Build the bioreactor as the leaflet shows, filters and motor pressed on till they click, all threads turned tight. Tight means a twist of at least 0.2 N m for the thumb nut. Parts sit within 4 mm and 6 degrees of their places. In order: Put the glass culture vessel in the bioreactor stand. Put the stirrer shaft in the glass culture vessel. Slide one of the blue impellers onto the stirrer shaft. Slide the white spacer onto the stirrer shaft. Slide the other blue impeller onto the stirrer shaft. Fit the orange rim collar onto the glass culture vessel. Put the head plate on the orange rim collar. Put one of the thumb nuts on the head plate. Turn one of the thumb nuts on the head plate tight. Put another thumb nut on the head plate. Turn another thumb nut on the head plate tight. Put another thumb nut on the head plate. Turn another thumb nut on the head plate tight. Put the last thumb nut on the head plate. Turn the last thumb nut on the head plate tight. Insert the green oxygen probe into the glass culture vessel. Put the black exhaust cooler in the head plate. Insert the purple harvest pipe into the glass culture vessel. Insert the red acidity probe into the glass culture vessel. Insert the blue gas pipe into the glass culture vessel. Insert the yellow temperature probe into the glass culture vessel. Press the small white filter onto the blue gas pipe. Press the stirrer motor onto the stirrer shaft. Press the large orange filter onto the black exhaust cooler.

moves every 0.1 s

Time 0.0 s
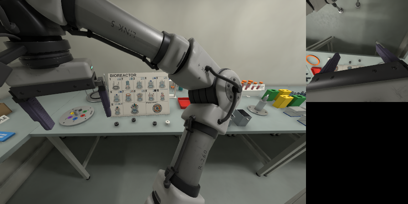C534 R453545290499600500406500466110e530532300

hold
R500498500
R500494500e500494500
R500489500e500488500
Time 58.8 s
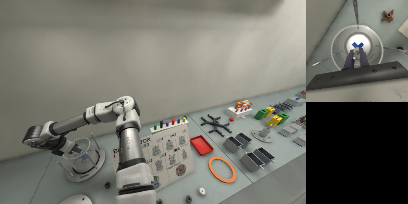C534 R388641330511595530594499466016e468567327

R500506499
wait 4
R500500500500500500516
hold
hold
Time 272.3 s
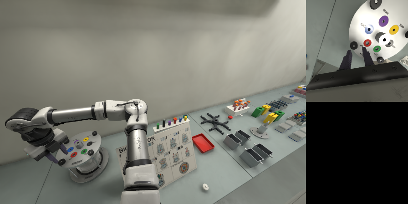C534 R391618310500600500540501592032e478571329

R544483522500495500500
R553490526500495500500
R557492529500495499500e560496495
R559492530500494499500e561490489
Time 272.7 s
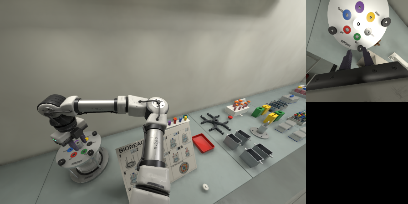C534 R412612320499600500533500594032e501569329

R559491529500494500500e559494485
R559491529500494500500e557495481
R559492529499494499500e553489477
R558492529500495499500e549492475
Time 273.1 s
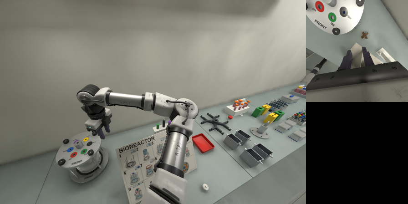C534 R438609333500600500524500597032e526565320

R558492529500495500500e544497474
R559492530500494500500e541491471
R559491530500494499500e536491471
R558491529500494499500
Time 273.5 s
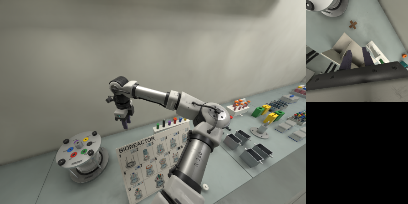C534 R464605345500600500516500599032e544563308

R558492529500494500500e526496475
R559492530500494500500e522490475
R558493529500495499500e518495479
R552501526500495499500e514504486
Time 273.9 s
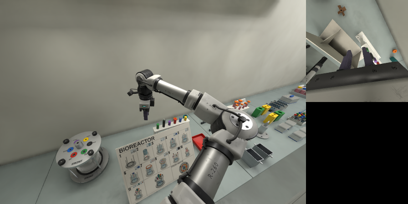C534 R489601358500600500508500600032e554561298

R544511523500495500500
R531523516
R517531508501498499500
R506528503501499499500
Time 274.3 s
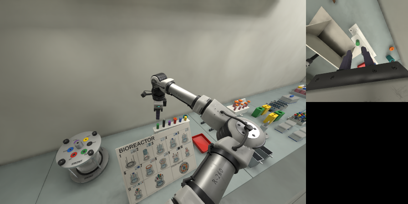C534 R503610365500600500503500600032e558567295

R501519501
R500510500
R500505500
hold
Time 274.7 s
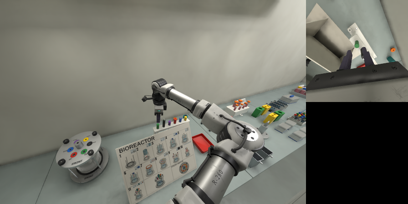C534 R504616365500600500503500600032e559570295

hold
hold
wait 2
R499502500
hold
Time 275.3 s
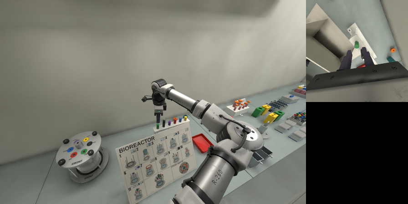C534 R503616365500600500503500600032e559570295

hold
hold
R500504500
R499510500
R498517500
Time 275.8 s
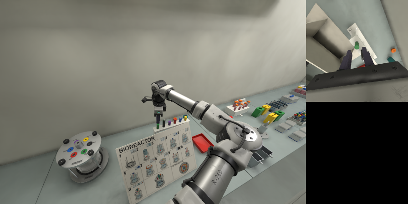C534 R503618365500600500503500600032e559571296

R498522500
R499524500
R500523500
R500518499
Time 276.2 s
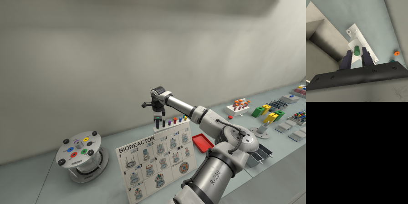C534 R503628365500600500503500600032e560576296

R500512500
R500506500
R500502500
hold
R500500500500500500468
hold
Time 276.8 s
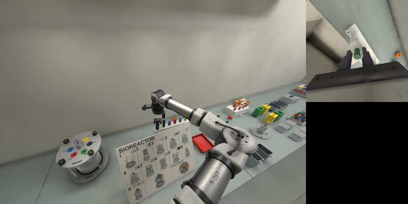C534 R503631365500600500503500600032e560577296

hold
hold
hold
hold
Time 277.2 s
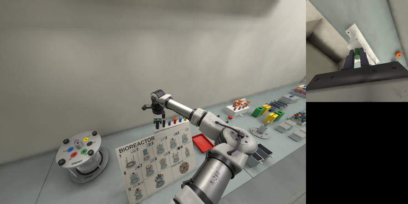C534 R503631365500600500503500600017e560577296

hold
hold
R500493500
R500483500
R500467500
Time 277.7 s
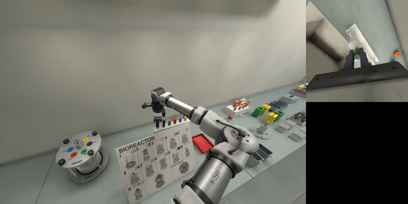C534 R503627365500600500503500600017e560575296

R501453501
R501442501
R500437500
R498438499
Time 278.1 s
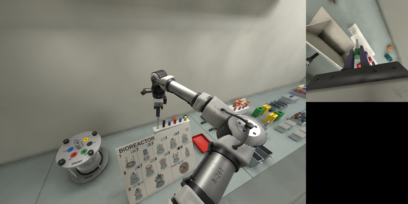C534 R503601365500600500503500600017e557564296

R494444497500501500500
R481457492500504500500
R465471486500506500500
R452484480500507500500
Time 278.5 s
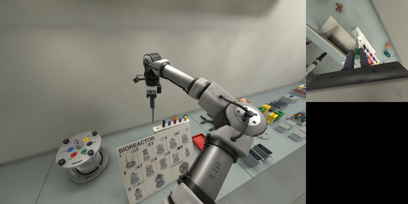C534 R492585361500600500509500600017e552553297

R444492476500508500500
R441495474500509500500
R440495474500509500500
R441495474500509500500
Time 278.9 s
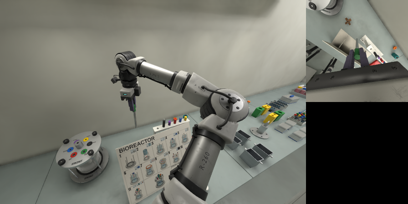C534 R466582349500600500522500598017e542546302

R440495474500509500500e467492520
R440495473500509500500e464498524
R440495474500509500500e460497522
R440494474500510501500e456500523
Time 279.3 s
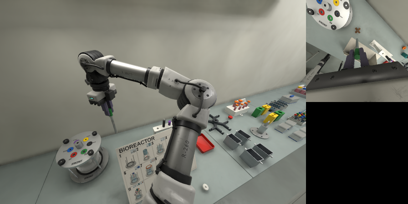C534 R440580338501600500535499594017e526543311

R440494474500510501500e453497519
R441495475500509500500e449500518
R442497475500509500500e447500514
R448504477500508500500e453499509
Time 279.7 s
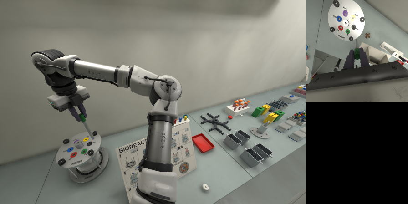C534 R415579327501600500548500588017e504543319

R457511481500506500500e461506509
R471522487500504501500e474520512
R483532493500503501500e487522511
R493528497e497515507
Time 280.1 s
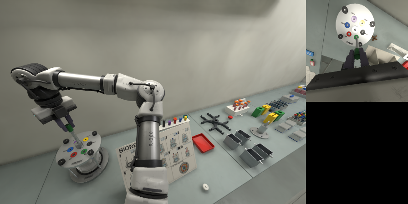C534 R404589322500600500553500585017e492549323

R499517498
R501509499
R501504501
R500501501
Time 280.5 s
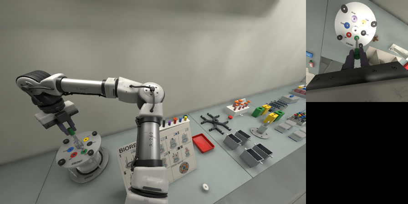C534 R404593322500600500553500585017e492551324

R500500500
hold
hold
hold
R500503499501500501500
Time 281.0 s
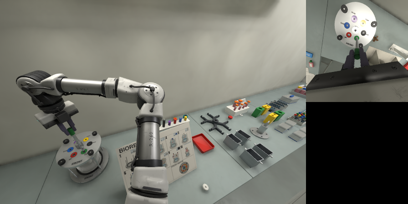C534 R404593322500600500553500585017e492551324

R500505499501500502500
R500507499500500502500
R500508499
R500509499
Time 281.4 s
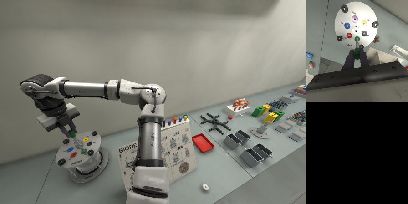C534 R404596322498600500553501585017e493553325

R500507500
R500504500
hold
hold
hold
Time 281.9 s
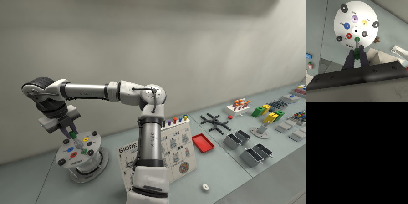C534 R404598322498600501553501585017e494554325

R500505500
R500512499
R500524499
R500534499
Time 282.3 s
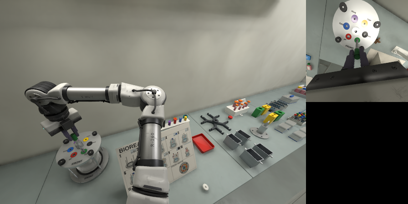C534 R404603322498600501553500585017e494556326

R500541500
R500543499
R501538499
R501530498499499500500
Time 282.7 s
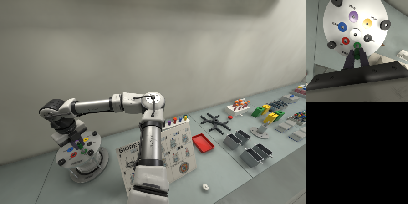C534 R403621322498600502553500585017e495563328

R501521498
R501513498
R501506497
hold
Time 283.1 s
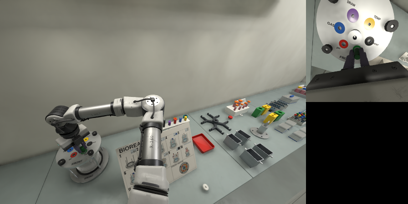C534 R403627322497600502553500585017e494566329

hold
R500500500500500500500
hold
hold
R500500500499500500500
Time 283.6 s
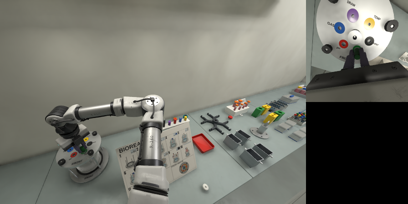C534 R403627323497600502553500585017e494566329

R500500500500500500500
hold
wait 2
R500500500500500500511
hold
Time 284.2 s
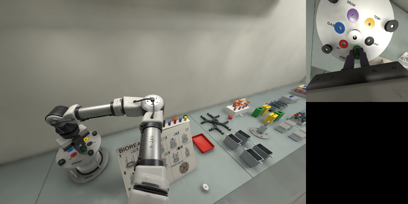C534 R403627323497600502553500585017e494566329

hold
hold
hold
hold
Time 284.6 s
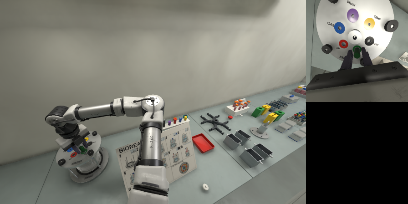C534 R403627323497600502553500585028e494566329

hold
hold
hold
hold
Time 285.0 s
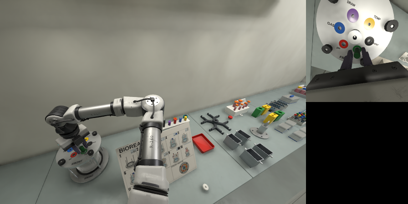C534 R403627323497600502553500585028e494566329

R500498500499500500500
R500496500
R500497500499500499500
hold
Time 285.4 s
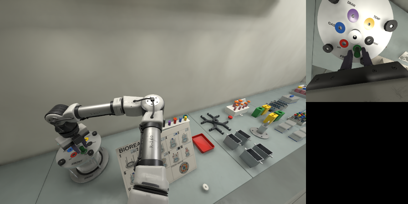C534 R403626323498600500553501585028e494566329

hold
hold
hold
R501495499
R502488498500500500505
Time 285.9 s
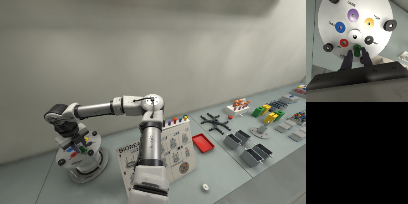C534 R404624322498600500553501585028e494566329

R506475501500499500500
R513466505500498500500
R527469512500497500500
R540479518500495500500
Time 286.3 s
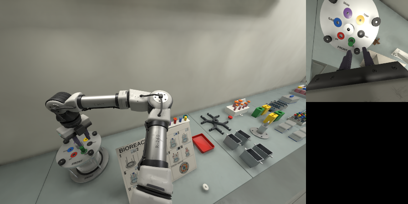C534 R412612326498600500549501587033e501560327

R550485522500493500500
R555488524500492500500
R557489525500492499500
R557490525500492499500e546508483
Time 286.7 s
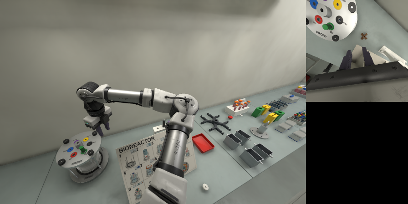C534 R436607336498600501539500592033e522561321

R557490525500492499500e543510482
R557490525499492499500
R557490525499493499500e536493474
R557490525500493499500e533488472
